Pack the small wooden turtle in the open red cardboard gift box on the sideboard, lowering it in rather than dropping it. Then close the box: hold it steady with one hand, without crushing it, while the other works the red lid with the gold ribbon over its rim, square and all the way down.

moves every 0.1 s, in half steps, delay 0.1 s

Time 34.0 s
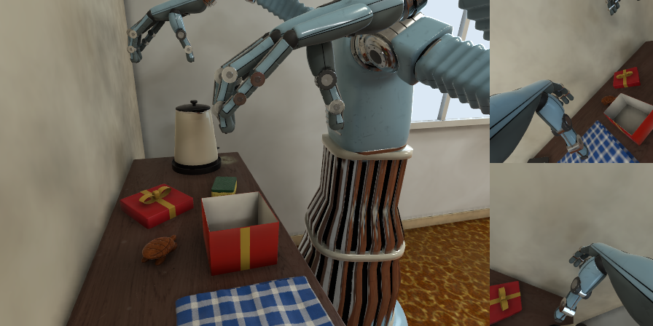C521 R452502432500600500400500500108t516523626i525655627m507655627r489656622l472656603e504449508 L512519336500600500600500500108t516477626i525345627m506345627r489344622l472344603e607520338

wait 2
Lr500512503l500503502
Lr499547501l502530515
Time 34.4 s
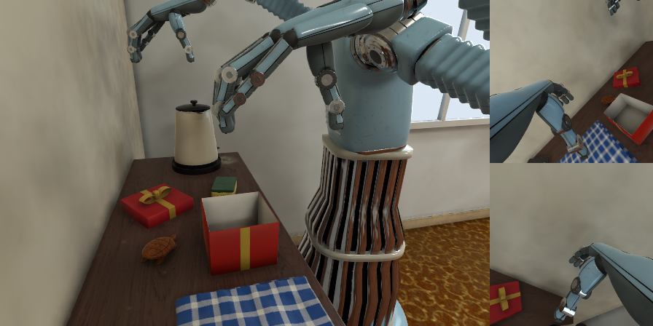C521 R452502432500600500400500500108t516523626i525655627m507655627r489656622l472656603e504449508 L512519336500600500600500500108t516477626i525345627m506345627r489345623l472344603e607520338

Li501500500r500578477l507571508
Lr502573450l509585472
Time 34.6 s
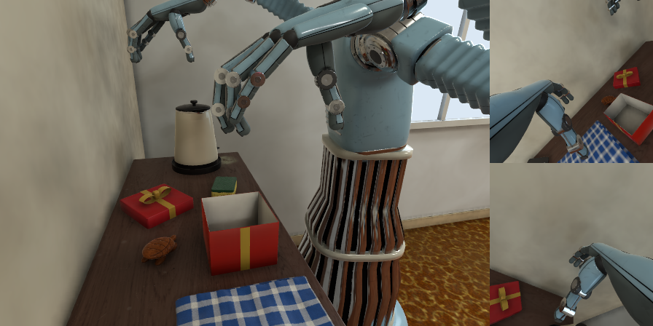C521 R452502432500600500400500500108t516523626i525655627m507655627r489656622l472656603e504449508 L512519336500600500600500500108t516477626i525345627m506345627r488379625l473365615e607520338

Lr502540454l504556448
Lr501511478l502520459
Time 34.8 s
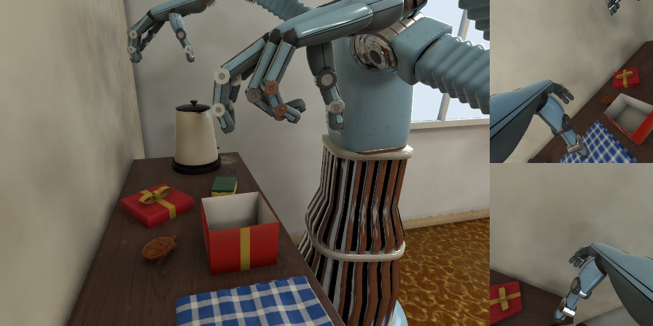C521 R452502432500600500400500500108t516523626i525655627m507655627r489656622l472656603e504449508 L512519336500600500600500500108t516477626i526345627m506345627r489432588l479432596e607520338

Lr501501496l500502480
Lt500501499r500501497l501501493
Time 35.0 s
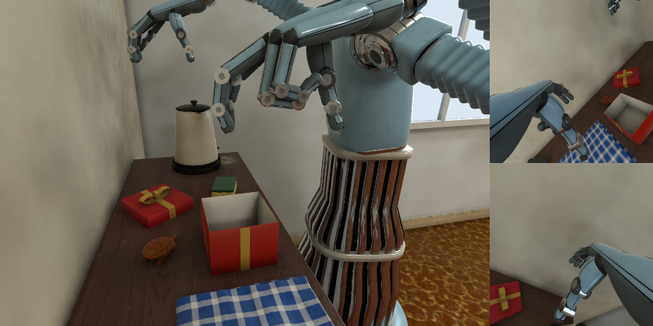C521 R452502432500600500400500500108t516523626i525655627m507655627r489656622l472656603e504449508 L512519336500600500600500500108t516477627i526345627m506345627r490436576l479439567e607520338

Lt500500499r500501497l501500496
L498502502t500495500i500506500m500506500r500501496l501500498
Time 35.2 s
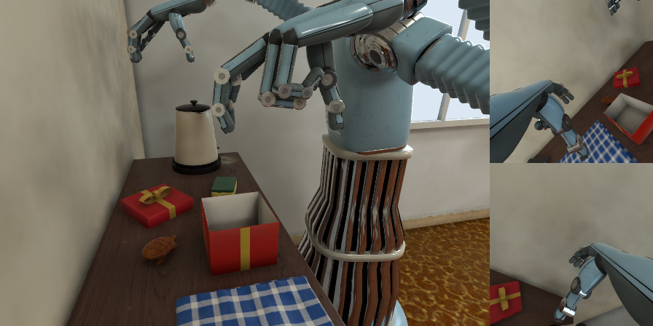C521 R452502432500600500400500500108t516523626i525655627m507655627r489656622l472656603e504449508 L512519336500600500600500500108t516477626i526345627m506345627r490437575l479439564e607520338

L483514511500504500500t500492502i500512500m500512500
L465530520500508500500t500490501i500512500m500512500
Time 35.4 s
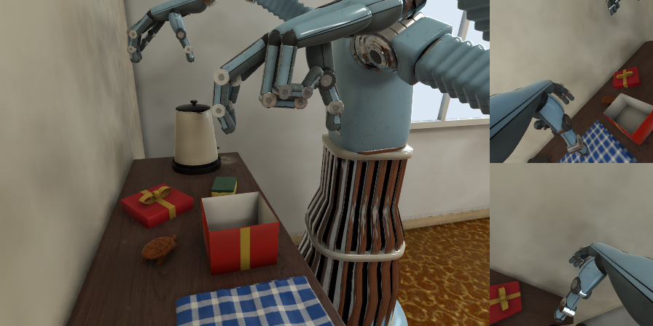C521 R452502432500600500400500500108t516523626i525655627m507655627r489656622l472656603e504449507 L511520337500600500600500499104t516472627i526352628m506351627r490437573l479439563e606521338

R500500502 L446548529500512500500t500492502i500499500m501500500
L433562535500514500500t500491502i500504501m500505501r500500497l501500498
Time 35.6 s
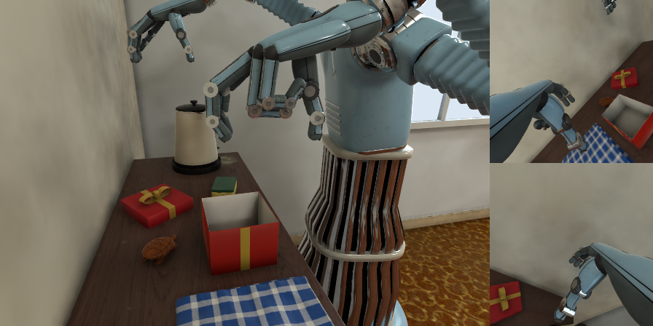C521 R452502432500600500400500500108t516523626i525655627m507655627r489656622l472656603e504449507 L507524339500600500600500496094t516467628i526357627m506357627r490437572l479439563e605521338

L427568540500516502500t500498499i500504500m500503500r500500499l501500500
L426568542500516502500i500504500
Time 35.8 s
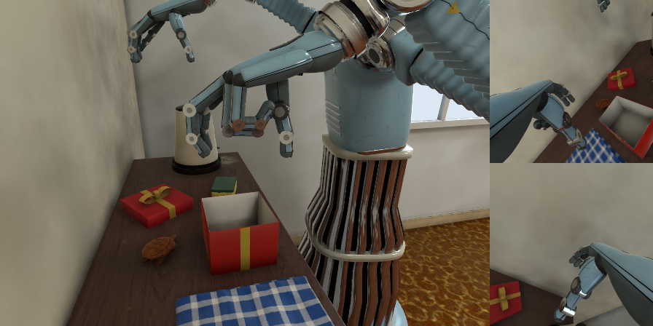C521 R452502432500600500400500500108t516523626i525655627m507655627r489656622l472656603e504449508 L499531343501600500600499490090t516464630i526357628m507357628r491437571l480439561e601522337

L424568542500516502500t500500498
L423570540498516502500t500496500i500504500m500505500r500500498l500500499
